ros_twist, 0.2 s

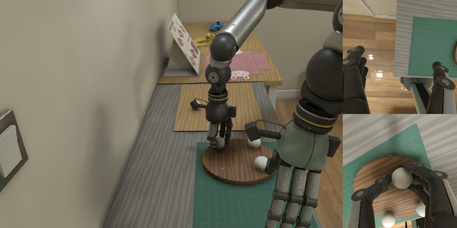R 579 -103 50, 1 1 -100, -39 -92 -1, 35, tips 0 -22 144, 23 16 145, 0 30 147, -23 19 146. L 485 346 221, 26 -1 -97, 0 -100 1, 126, tips 0 76 145, 23 -74 147, 0 -74 147, -23 -74 147. Base. Camera 599 802 617, 12 -88 -45, -99 -10 -7

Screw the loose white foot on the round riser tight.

right_twist: {linear: {x: 0.007, y: -0.009, z: -0.003}, angular: {x: -0.01, y: 0.01, z: -2.22}}
right_gripper: {position: 0.020}
right_thumb: {thumb_x: 0.000, thumb_y: -0.011, thumb_z: 0.006}
right_index: {index_x: 0.000, index_y: 0.005, index_z: 0.002}
right_middle: {middle_x: 0.000, middle_y: 0.000, middle_z: 0.000}
right_ring: {ring_x: 0.000, ring_y: 0.009, ring_z: 0.002}
left_twist: {linear: {x: 0.000, y: 0.000, z: 0.000}, angular: {x: 0.00, y: 0.00, z: 0.00}}
left_gripper: {position: 0.126}
left_thumb: {thumb_x: 0.000, thumb_y: 0.000, thumb_z: 0.000}
left_index: {index_x: 0.000, index_y: 0.000, index_z: 0.000}
left_middle: {middle_x: 0.000, middle_y: 0.000, middle_z: 0.000}
left_ring: {ring_x: 0.000, ring_y: 0.000, ring_z: 0.000}
cmd_vel: {linear: {x: 0.000, y: 0.000}, angular: {z: 0.00}}
